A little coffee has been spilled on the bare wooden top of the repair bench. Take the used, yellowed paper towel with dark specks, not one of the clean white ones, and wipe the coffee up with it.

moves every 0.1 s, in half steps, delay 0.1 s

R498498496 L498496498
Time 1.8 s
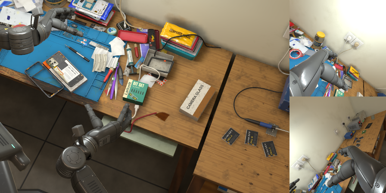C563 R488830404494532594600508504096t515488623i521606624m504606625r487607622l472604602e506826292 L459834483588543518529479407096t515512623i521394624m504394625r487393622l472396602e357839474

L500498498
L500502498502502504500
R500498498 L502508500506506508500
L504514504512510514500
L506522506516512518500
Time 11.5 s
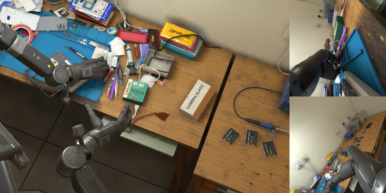C563 R488830404494533594600508504096t515488623i521606624m504606625r487607622l472604602e505825292 L474919489520571568402519508000t515454619i520442623m504443622r488439622l472437609e383838478

L500500496t504482491i500513495m500504499r500504500l500504500
Lt503489495i500511497m500501500r500504500l500503500
L502500498t502496499i501507498m500500501l500503500
L502502498t501501502i500504500m500498502r500503500l501503500
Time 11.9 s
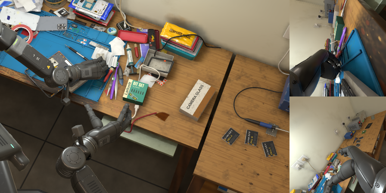C563 R488830404494533594600508504096t515488623i521606624m504606625r487607622l472604602e505825292 L474919489520570568402520508000t515455620i520442624m504444622r488443622l472441609e383839478

Lt501503502i501502500
Lt501503502
Lt502497499i500504499m500501500r500501500l500501500
Lt502494498i500505499m500502500r500501500
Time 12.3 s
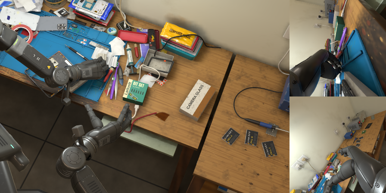C563 R488830404494533594600508504096t515488623i521606624m504606625r487607622l472604602e505825292 L475919489521570568402520509000t514457622i521444624m504443624r488445622l473443609e384839478

L498502498t504483492i500511496m500506498
Lt506470483i499518492m501509496r500501500l500501500
Lt506469481i499519491m501508496
Li499520491r500501500l500501500
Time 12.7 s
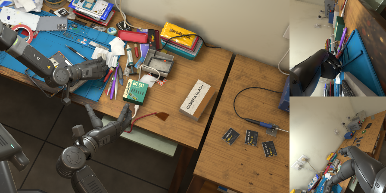C563 R488830404494533594600508504096t515488623i521606624m504606625r487607622l472604602e505825292 L475919489521570568402520509000t512455621i518444624m504446623r488447622l472445609e384839478

Lt508469482m500508497r500502500l500502500
hold
Lt506470482i497521491
Li496522490m501508496r500502500l500502500
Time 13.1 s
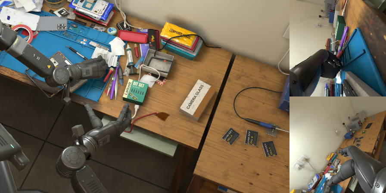C563 R488830404494533594600508504096t515488623i521606624m504606625r487607622l472604602e505825292 L475918490521570569403521508000t515453621i523444625m504448623r488448622l472446609e384839478

Lt506470482
L500494500500500500500t506474485i499521491m501506497
L498488498t505479489i499518493m501505498
L498476498500500502500t505483492i500516494m501504499
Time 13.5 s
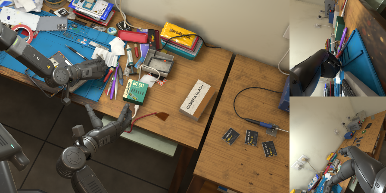C563 R488830404494533594600508504096t515488623i521606624m504606625r487607622l472604602e505825292 L475918489521570568403521508000t513453621i519443626m504448623r488450622l472448609e383839478

L498464496t504490497i501512496m501502500r500501500l500501500
L498450496t503498500i500508498m500500501
L500446496i499507498
L500454498m500501499r500501500
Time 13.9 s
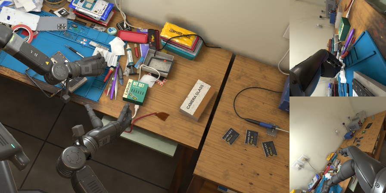C563 R488830404494532594600508504096t515488623i521606624m504606625r487607622l472604602e505825292 L475910489520570568402520508000t514454622i521443626m504447625r488451622l472449609e379835478

L500472498l500501500
hold
Lt502498499
hold
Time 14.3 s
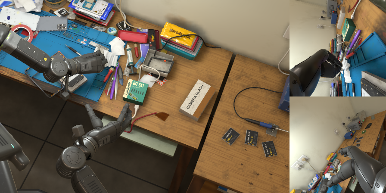C563 R488830404494533594600508504096t515488623i521606624m504606625r487607622l472604602e505825292 L475907489520570568402519509000t514454622i521444626m504447625r488451622l472450609e377834477

hold
Lt502497500
hold
L496494498498502496500
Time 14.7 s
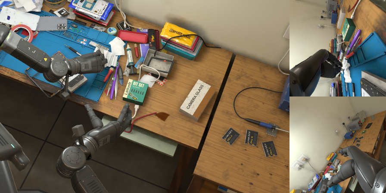C563 R488830404494533594600508504096t515488623i521606624m504606625r487607622l472604602e505825292 L475907489520570568402519508000t514455623i521444626m504447625r488451622l472450609e377834477

L490488498498504490500
L482480496498508482500
L476474495495510476500
L472470493493512470500t502496499i499508498
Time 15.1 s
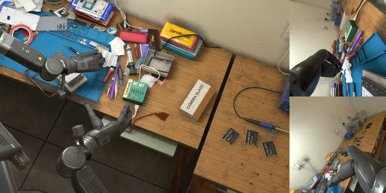C563 R488830404494533594600508504096t515488623i521606624m504606625r487607622l472604602e505825292 L472904488530569565405530512000t514455623i521444626m504447625r488451622l472450609e365843477

L472468493493514466500t502495498i499508497m500503499
L472468491493514464500t502496498r500501500
L472466493495514464500t502494498i500509497
L492470482493516470500t503492497m500503499
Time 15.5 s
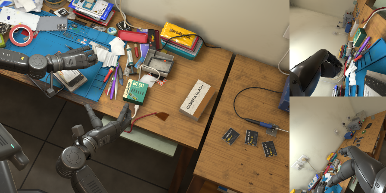C563 R488830404494533594600508504096t515488623i521606624m504606625r487607622l472604602e505825292 L468898487552563558416552519000t514455623i521444626m504448624r488452622l472450609e345866468

L517476468489518478500t503490496i499510496
L539484463488516490500t502491497
L541494467490510500500t501496499i499507498m500501500
L539500473494506504500t502497499e543466531
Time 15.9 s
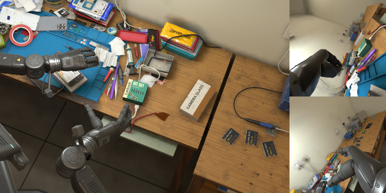C563 R488830404494533594600508504096t515488623i521606624m504606625r487607622l472604602e505825292 L472895481563561549424560522000t514455623i521444626m504449624r488452622l472450609e345871466

L537500475494506506500e545466529
L537500477494506506500l500501500
L537500475496506506500t502494498i499507497
L539500473494506506500t502495499
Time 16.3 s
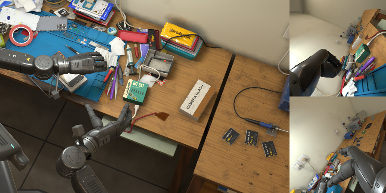C563 R488830404494533594600508504096t515488623i521606624m504606625r487607622l472604602e505825292 L481896476562566543422558523000t514456623i522445626m504449625r488452622l472450609e356866473

L541500473494506506500t502493498i499508497e542532507
L543500473494506506500t502495498i499508497e544540503
L553502465492508510500t502496499i499507498e558550501
L573500454490510512500e582552502
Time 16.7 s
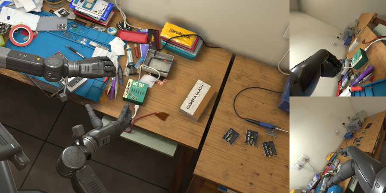C563 R488830404494533594600508504096t515488623i521606624m504606625r487607622l472604602e505825292 L489897471560570539420555524000t514455623i522444626m504449625r488452622l472451609e362871473

L589504442488514514500e604548501
L595504442488514514500t502493498i499508497m500502499r500501500
L593502442488514516500t502492497i499510497
L592502440488514516500t502490496i499511496m500503499
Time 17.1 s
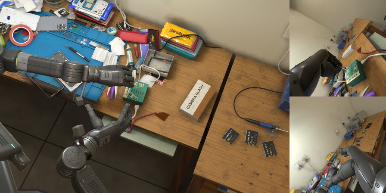C563 R488830404494533594600508504096t515488623i521606624m504606625r487607622l472604602e505825292 L508899459554580526416548527000t514455623i522444627m504449625r488453622l472451609e387881473

L591504442486514516500t502488496
L591506442486514516500t503486494i498512495m501504498
L583512448484516518500t503485494i498513495
L569518456483518520500
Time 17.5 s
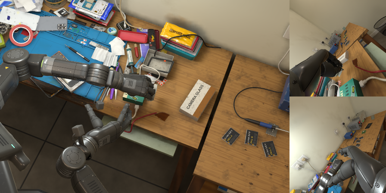C563 R488830404494533594600508504096t515488623i521606624m504606625r487607622l472604602e505825292 L526901447546588513414540532000t514455623i521444627m504450624r488453622l472451609e409881468

L549524471481518523500t503486494
L535524479481520525500
L526528481481520525500
L524532481481520525500
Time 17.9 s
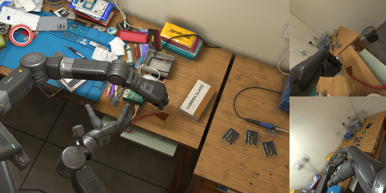C563 R488830404494533594600508504096t515488623i521606624m504606625r487607622l472604602e505825293 L534906442532595497413531538000t514455623i521444627m504450624r488453622l472451609e420879464

L518540484481518523500
L510544486484516518500t503487495i499512495
L500544488488512512500t503486494i499513495
L496538490494508508500t502488495i499512496m500502499
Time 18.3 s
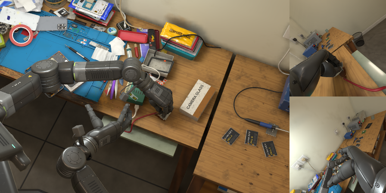C563 R488830404494533594600508504096t515488623i521606624m504606625r487607622l472604602e505825293 L536915438517597483414523546000t514455623i522445626m504450624r488453622l472451609e431880457

L494524494496504504500t502494498i499509497m500501500
L496508498t501495498i498508497
hold
hold
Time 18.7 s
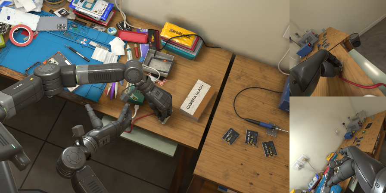C563 R488830404494533594600508504096t515488623i521606624m504606625r487607622l472604602e505825293 L535919438514597480415522547000t514455623i521445626m504450625r488453622l472451609e432881455

hold
Lm500501499
hold
hold
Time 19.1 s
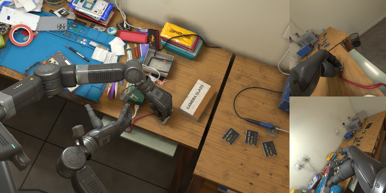C563 R488830404494533594600508504096t515488623i521606624m504606625r487607622l472604602e505825292 L535919438514597480415522547000t514455623i521445626m504450625r488453622l472451609e432881455

L502500500m500501500
L504500502
L500500502
L496502500t502492498i499509497
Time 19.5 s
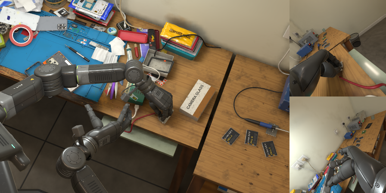C563 R488830403494532594600508504096t515488623i521606624m504606625r487607622l472604602e505825292 L536920438514597480415522547000t514455623i521445626m504450625r488453622l472451609e433881454

L494502500t503491497i499510497m500502499
L492502500t503489496i499511496
L492502498t503488495i499512495
L492502496t503486494i499513495m501504498
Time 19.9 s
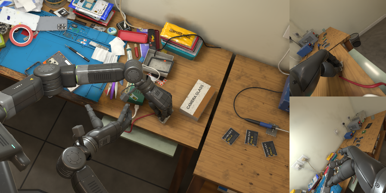C563 R488830404494532594600508504096t515488623i521606624m504606625r487607622l472604602e505825292 L535920438514597480415523547000t514455623i521445627m504449625r488453622l472451609e432882455

L494502494t503486494
L498502492
L502502492
L504502492
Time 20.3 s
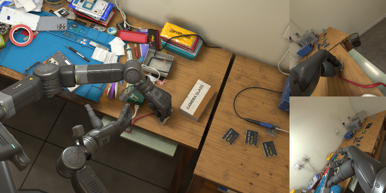C563 R488830404494533594600508504096t515488623i521606624m504606625r487607622l472604602e505825292 L535920437514597480415522547000t514455623i521445626m504450624r488453622l472451609e432882455

L506502494
L508502498
L508502500
L506502502
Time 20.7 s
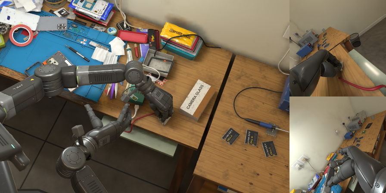C563 R488830404494532594600508504096t515488623i521606624m504606625r487607622l472604602e505825293 L536920437514597480415522547000t514455623i521445626m504450624r488454622l472451609e433882454

L502502504
L498502506
L492502508
L488502508
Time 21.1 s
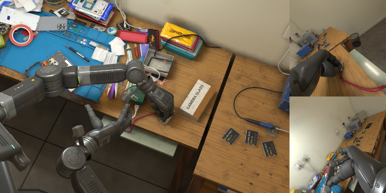C563 R488830403494532594600508504096t515488623i521606624m504606625r487607622l472604602e505825292 L537920438514597480415522547000t514455623i521445626m504450624r488453622l472451609e434881453

L486502504
L486502500
L488502494
L490502492
